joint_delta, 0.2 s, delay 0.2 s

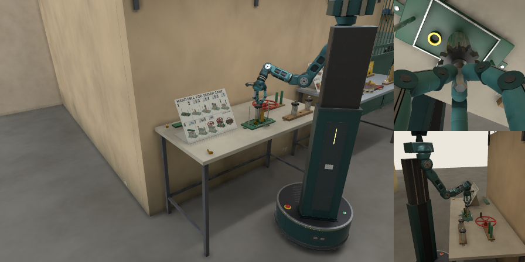R joints -71 22 87 35 -90 121, 168 447 169, 1 -1 -100, 72 -70 1, 6, tips 0 -11 151, 10 6 152, -10 6 152. Torso joints 813. Base. Camera -1750 505 797, 89 19 -41, 19 -98 -3

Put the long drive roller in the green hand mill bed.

R501495479500522484514t500522485i470483475m530483475 B500500500
